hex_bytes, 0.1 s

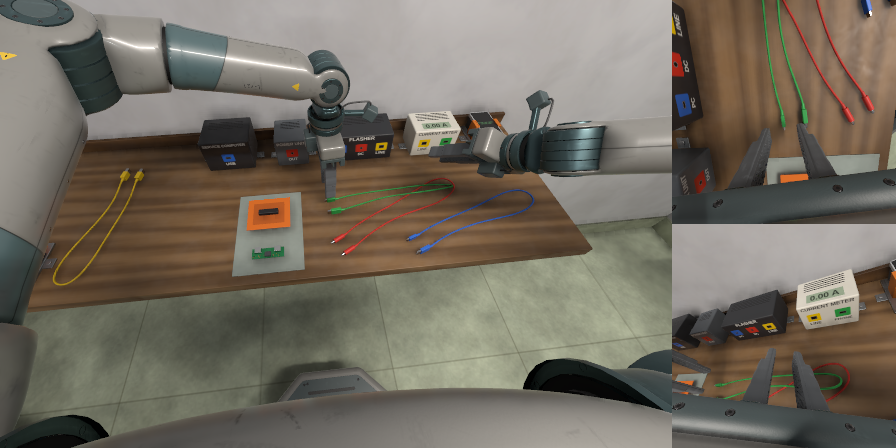R 242 436 501, -43 61 66, 86 50 9, 26. L -19 502 466, 0 100 0, 21 0 -98, 40. Base. Camera 565, 0 82 57, 100 0 0

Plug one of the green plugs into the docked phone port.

7FD8027FC800800800CBF8017FF8007EE7F27FCAF4800800800
